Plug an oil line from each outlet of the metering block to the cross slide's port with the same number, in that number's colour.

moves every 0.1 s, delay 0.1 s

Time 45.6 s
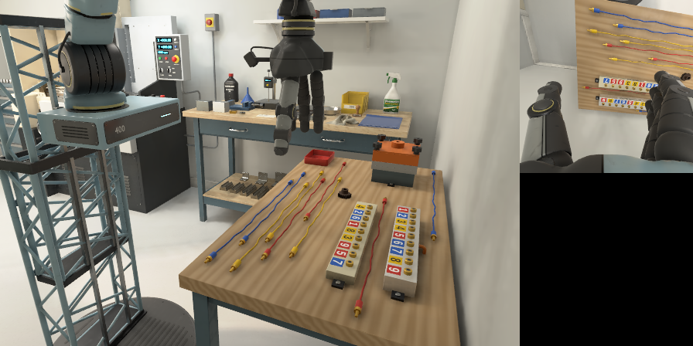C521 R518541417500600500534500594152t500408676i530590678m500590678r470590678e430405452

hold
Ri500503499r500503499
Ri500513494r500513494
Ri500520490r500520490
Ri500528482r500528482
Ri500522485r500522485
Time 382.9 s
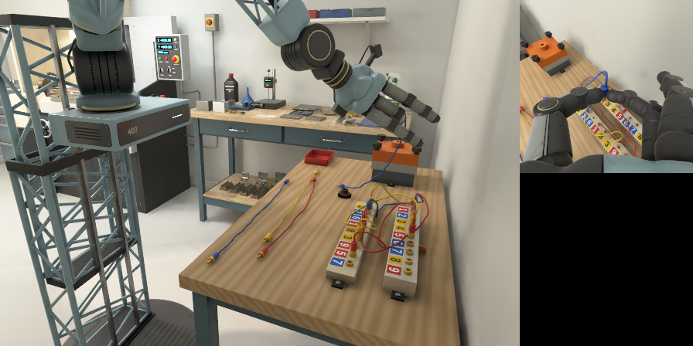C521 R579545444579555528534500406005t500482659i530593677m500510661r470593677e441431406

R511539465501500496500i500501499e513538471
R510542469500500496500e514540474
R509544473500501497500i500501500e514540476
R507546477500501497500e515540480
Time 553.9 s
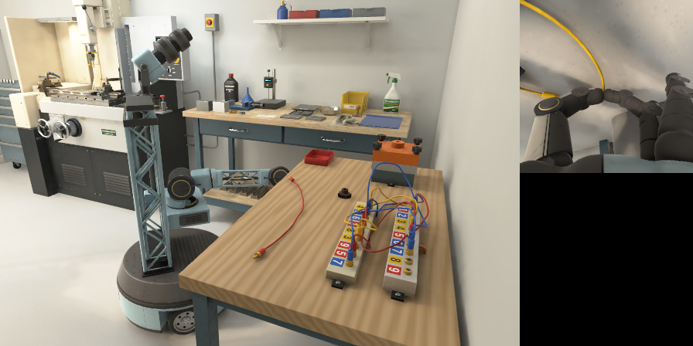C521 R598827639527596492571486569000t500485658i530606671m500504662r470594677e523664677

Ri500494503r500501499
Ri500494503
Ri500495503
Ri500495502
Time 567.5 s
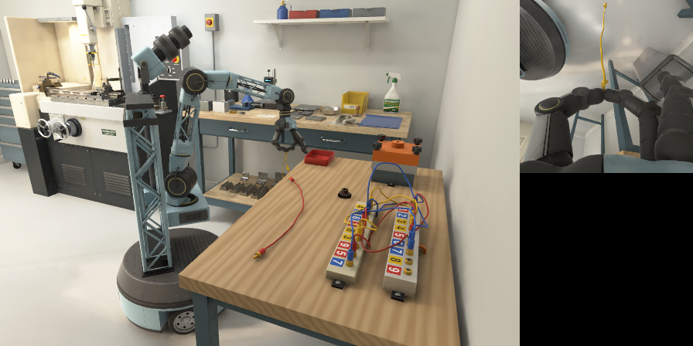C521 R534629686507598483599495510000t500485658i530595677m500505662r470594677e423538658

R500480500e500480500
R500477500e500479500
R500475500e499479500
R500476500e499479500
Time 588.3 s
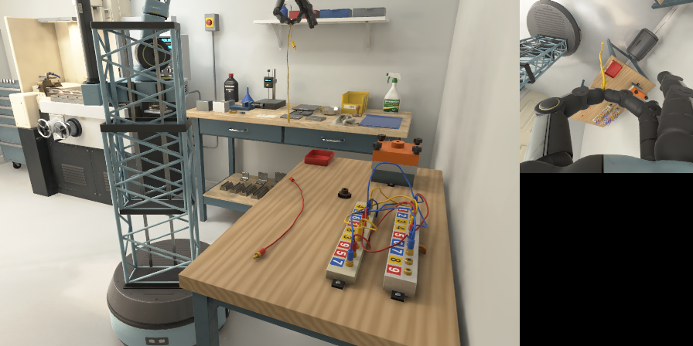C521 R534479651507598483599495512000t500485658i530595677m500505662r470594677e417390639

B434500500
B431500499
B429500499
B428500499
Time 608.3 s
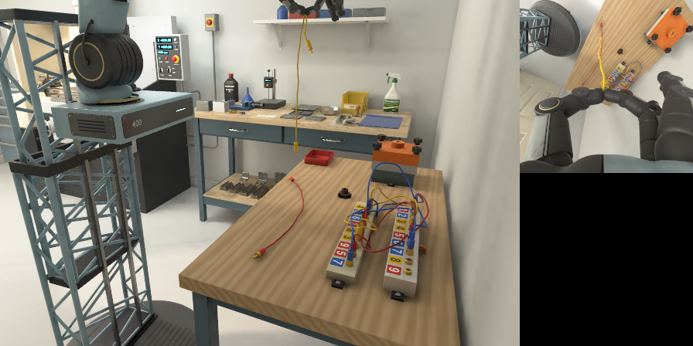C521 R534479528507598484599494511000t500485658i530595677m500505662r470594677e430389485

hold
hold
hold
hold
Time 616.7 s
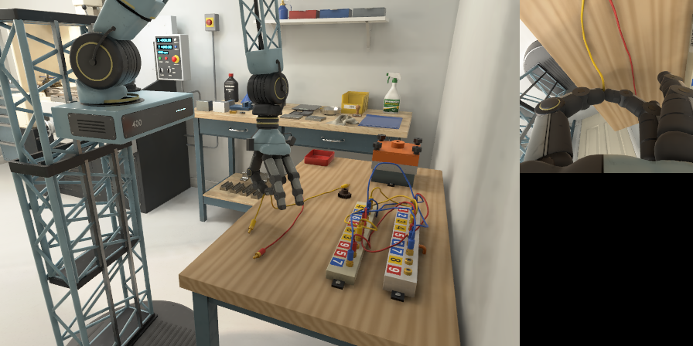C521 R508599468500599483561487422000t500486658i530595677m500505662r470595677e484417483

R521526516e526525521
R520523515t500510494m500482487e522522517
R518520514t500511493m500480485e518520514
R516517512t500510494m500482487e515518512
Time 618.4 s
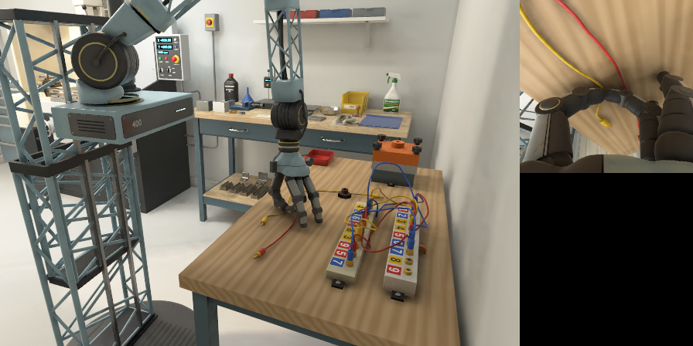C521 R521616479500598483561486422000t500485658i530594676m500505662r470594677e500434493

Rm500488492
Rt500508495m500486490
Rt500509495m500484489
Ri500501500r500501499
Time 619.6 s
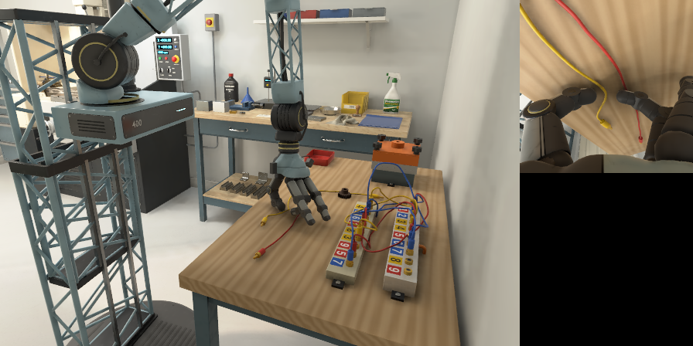C521 R521616479500598483561486422032t500472657i530622659m500527660r470622660e500434494

Rt500499501r500503497
Ri500501500r500503497
Rr500503497
Rr500503497
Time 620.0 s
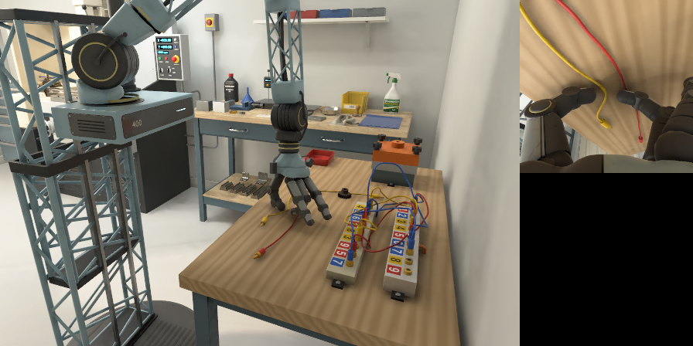C521 R521616479500599483561486422033t500471658i530625656m500527660r470619662e500434493

Rr500503497
hold
Rr500506494
R500498500
R500495500
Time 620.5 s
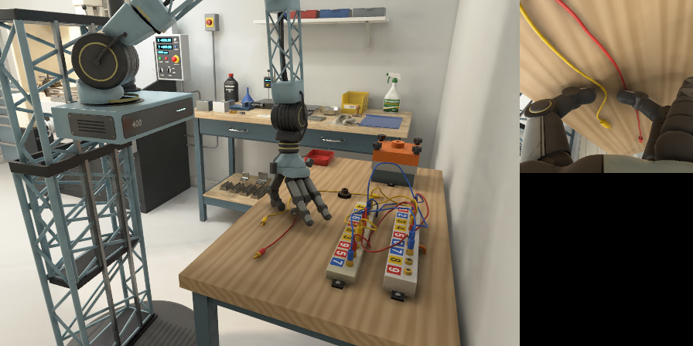C521 R521616479500599483561486422033t500471658i530625657m500527660r470618663e500434493

R500490500
R500486499
R500481500t500500499
R500479500
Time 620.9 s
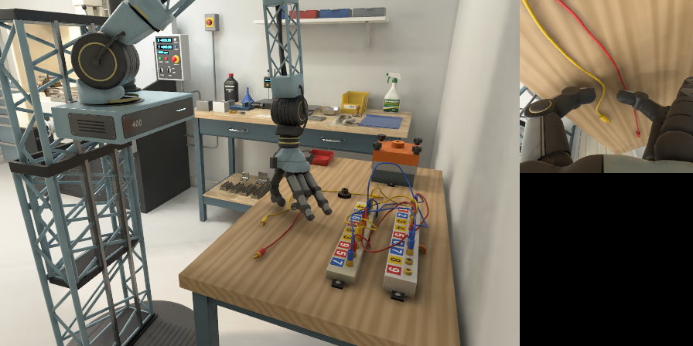C521 R521610479500598483561486422033t500471658i530625657m500527660r470619662e496429490

R500485500
hold
R500500500
hold
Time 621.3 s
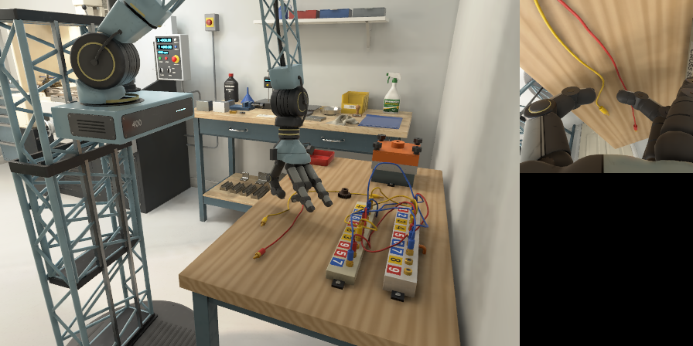C521 R521606479500598483561486422033t500471657i530625657m500527660r470619662e493426487

R499498500t500501500m500499500
R500492500t500504500m500496500e495494492
R500485499t500503500i500499501m500496499r500505496e490489488
R498481497499497501500t500500501i500499500m500499500r500506495e487487487
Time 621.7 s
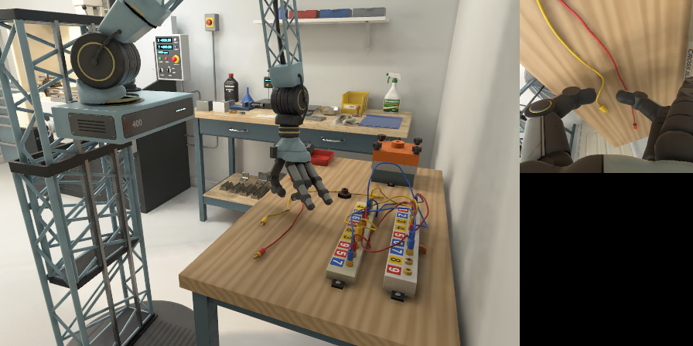C521 R521604479500598483561486422029t500473657i530625657m500525660r470619662e492425486

R495481496497494503500t500502500m500498500e487488489
R491487493495491505500t500503499i500499501m500494498r500502498
R488492490493488507500t500501500i500503497m500499501r500501498
R486497489492486507500t500501500m500499500r500501499
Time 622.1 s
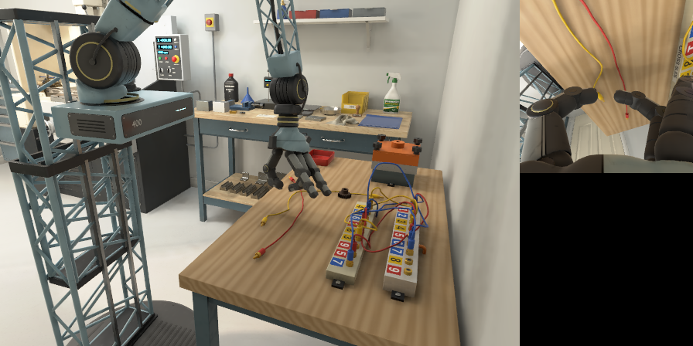C521 R518597476497597477570485430023t500475657i530620661m500521659r470623658e487420482

R486499489492486507500i500504496m500502502
R485501489491486506500i500503497m500501501
R485502488490486505500
R485501488490486505500
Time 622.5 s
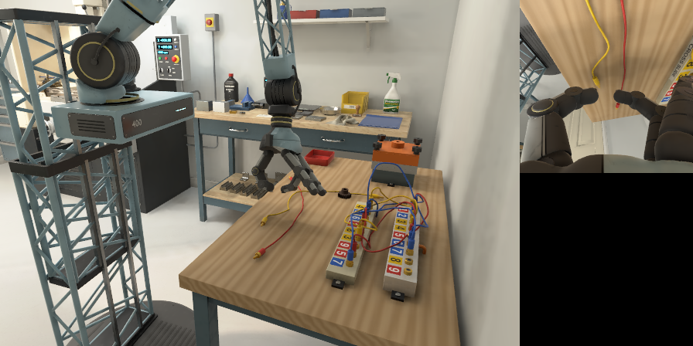C521 R512597471495593464585485449024t500475658i530620661m500522660r470625657e487420487

R485501489490486505500i500503497e504506523
R485503488490487504500e506509524
R486506489491489502500i500503497e508511525
R490511493494492501500i500503497
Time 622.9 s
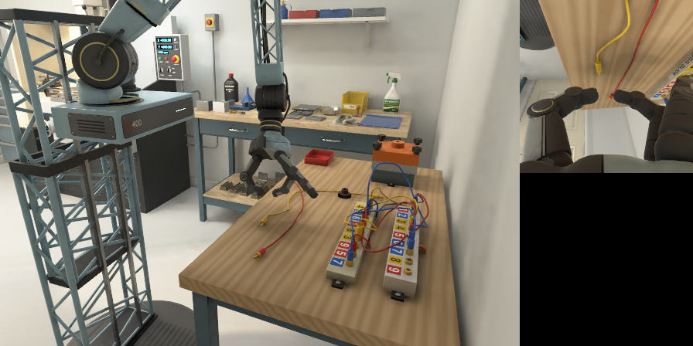C521 R505598465498586449594485471024t500475658i530618663m500522660r470625657e490424500

R494514496497496501500i500506494
R497510498
R499504499499500500500
R500500500
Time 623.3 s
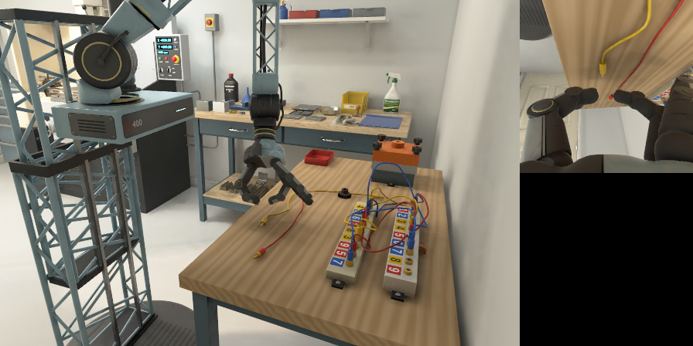C521 R504602464500585447596485475024t500475658i530618662m500522660r470625657e493428503

hold
hold
hold
R500506501
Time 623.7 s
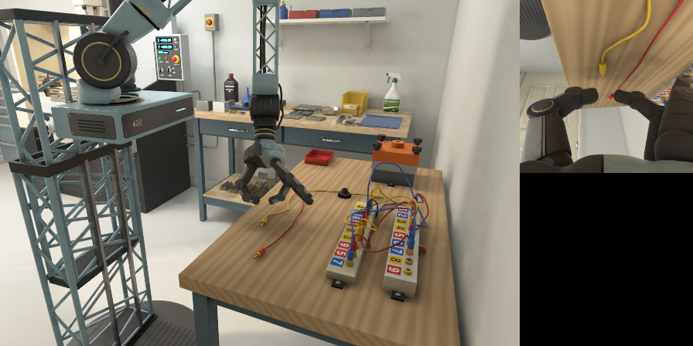C521 R504602464500585447595484475024t500475658i530619662m500522660r470625657e494428504

R501513501
R502518501500501500500
R502520501
R501519500501501500500
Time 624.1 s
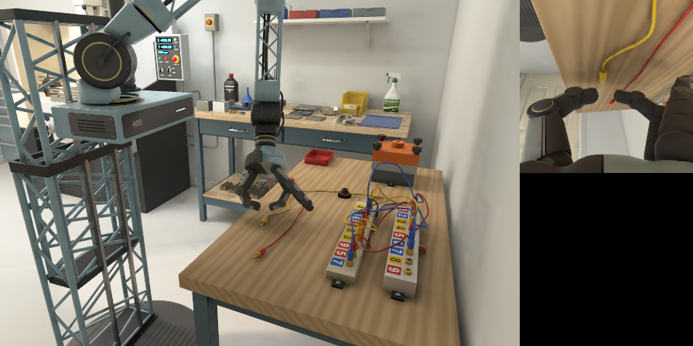C521 R504609464499584446595484474024t500475658i530619662m500522660r470625657e499435506

R500517500
R500513500
R500510500
R500507500
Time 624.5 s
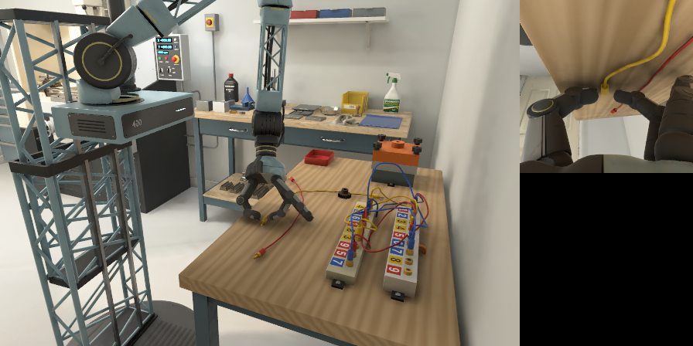C521 R505615465499585447595485473024t500475658i530619662m500522660r470625657e502440507

R500505499
hold
R501503500t500499502
Rt500499503
hold
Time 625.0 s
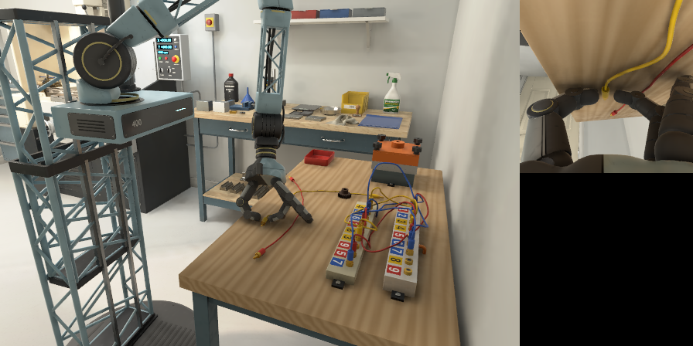C521 R504616464498585447595485473023t500476656i530619662m500522660r470625657e503442507

Rt500498504
R501504500
hold
Rt500497504
Rt500496504
hold
Rt500495505
Rt500498503m500498500
Rt500503502m500495500
R501505499m500495500
Rm500495500
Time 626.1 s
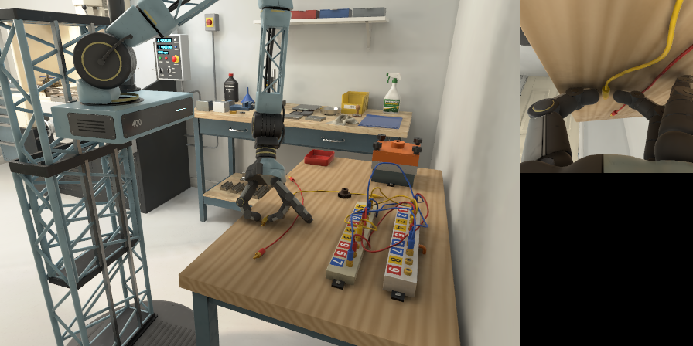C521 R504616465498585448595486473019t500478656i530619662m500519660r470625657e503442507

Rt500502502m500495500
Rm500495500
Rt500502502m500495500
Rt500502502m500495500
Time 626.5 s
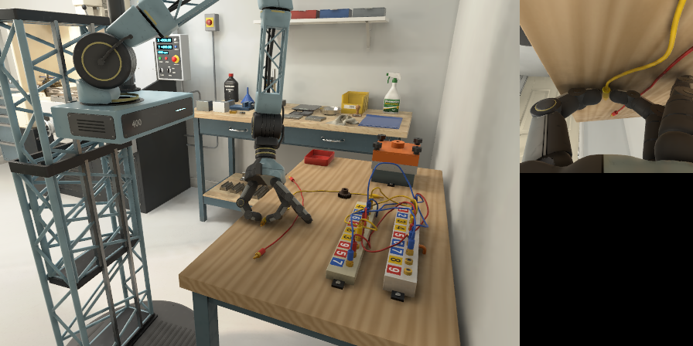C521 R504616465498585448595486473011t500481656i530619662m500514660r470625657e503442507

Rt500502502m500495500
Rt500500501m500495497r500499501
Rt500507497i500502498m500485490r500495504
Rt500513493i500499501m500476482r500493506
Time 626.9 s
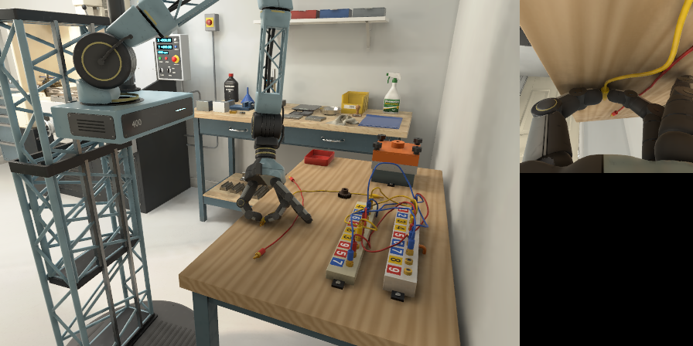C521 R504616465498585448595485473007t500482656i530619662m500511661r470625657e503442507

Rt500515492i500495504m500474481r500493506
Rt500517492i500494504m500473481r500492506
Ri500494504r500492506
Ri500494504r500492506
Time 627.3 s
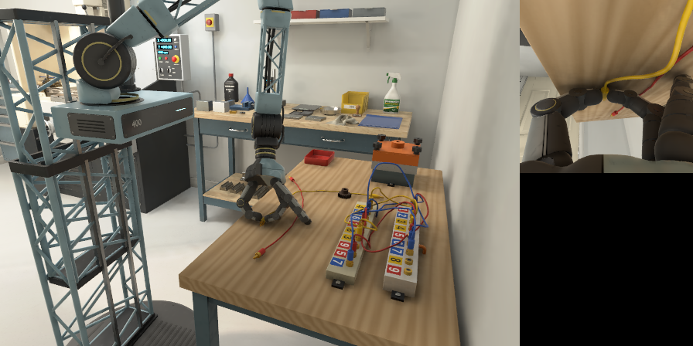C521 R504616465499585448595485473006t500482656i530614666m500511660r470615665e503442507

Ri500492505r500492505
R502503499i500492505r500492505
R502501499
R501497499t500516491i500492505r500493504
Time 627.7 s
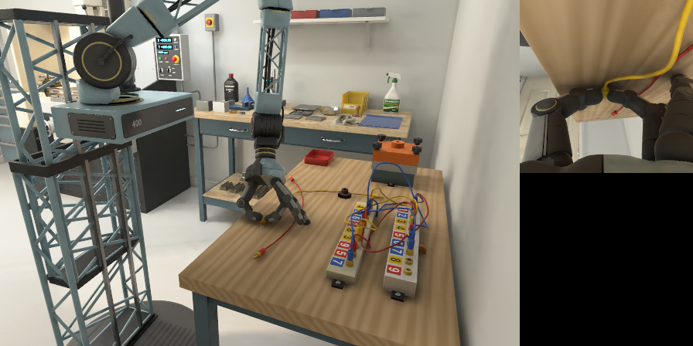C521 R505616465499585447595484473005t500482657i530611668m500511661r470606671e503442508

R500493500i500492505m500472479
R499490500t500516490i500492505
R499486500t500513492i500493504m500476483r500496502
R500483500t500510494i500493504m500481487r500495502
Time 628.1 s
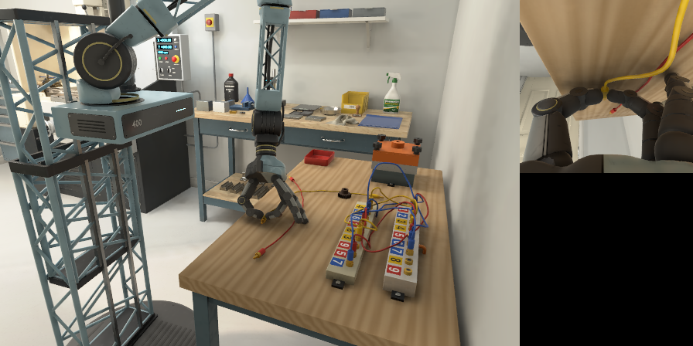C521 R504613464499585447595484473005t500482657i530602673m500511661r470600674e500437507

R500483499t500507496i500495502m500486491r500495502
R500484499i500498501
R500490500r500497501
R500497500i500499500
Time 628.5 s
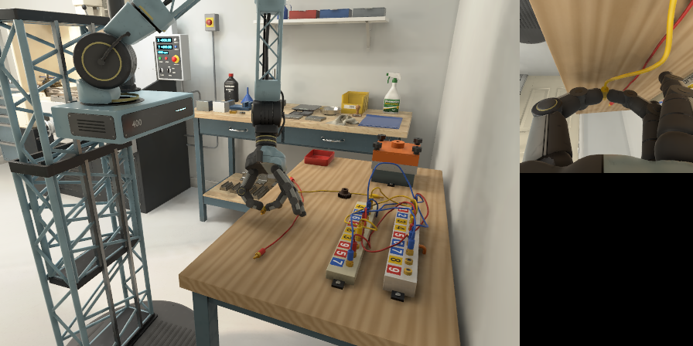C521 R505606464499585447595484473005t500482657i530597676m500511661r470595676e496431505

Ri500499500r500499500
hold
Ri500499500
hold
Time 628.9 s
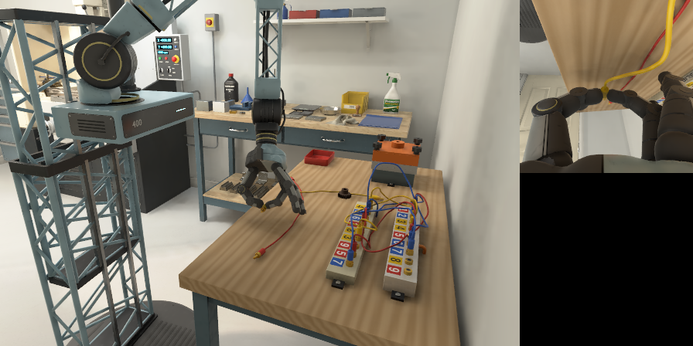C521 R505606464499585447595485473005t500482657i530596676m500511661r470594677e496431505

hold
R499499497500501500500
R497498493501502500500
R496498489502503499500
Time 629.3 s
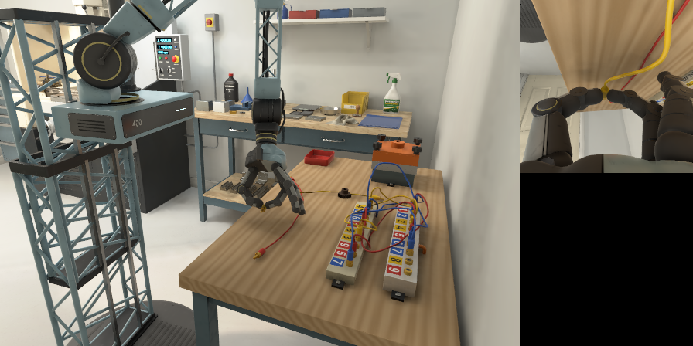C521 R504605463498585448595485472005t500482657i530595676m500511661r470594677e496431503

R496497485502505499500
R496497482504507499500
R495497480505509499500
R493497478506511499500
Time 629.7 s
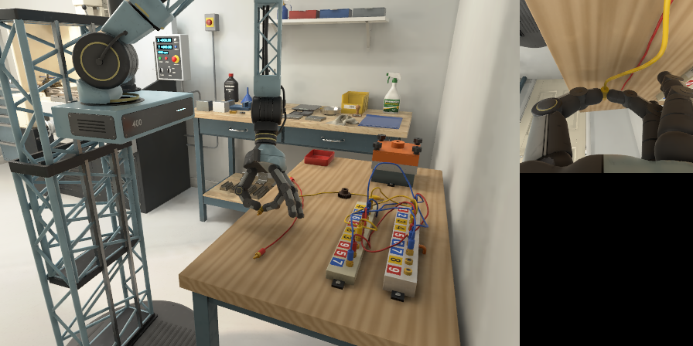C521 R502604456494588453591485462005t500482657i530595676m500511661r470594677e495428495

R493497478506512499500
R494497478506511498500e493492465
R494497479505509498500e492493468
R494498482504508498500
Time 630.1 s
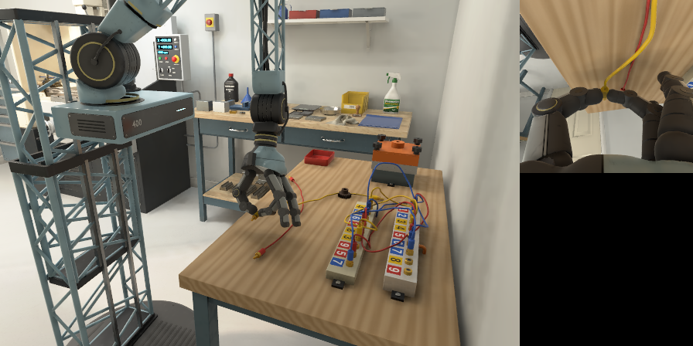C521 R500603448490591461584487448005t500482657i530595676m500511661r470594677e493426484

R495499485503506499500
R497499488502504499500
R497499490502503499500
R498500494
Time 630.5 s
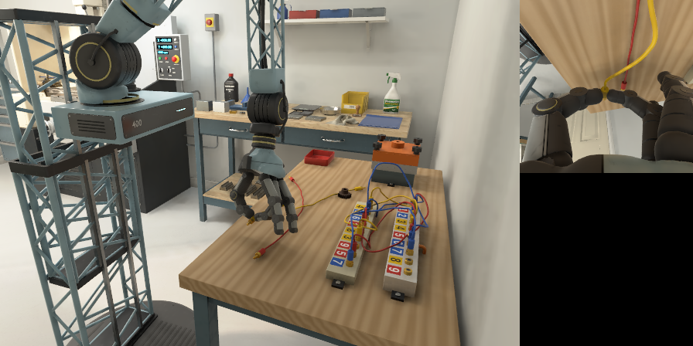C521 R498603441489593465579488440005t500482657i530595676m500511661r470594677e490424475

R499500498m500487492r500501500
R500500500
hold
hold
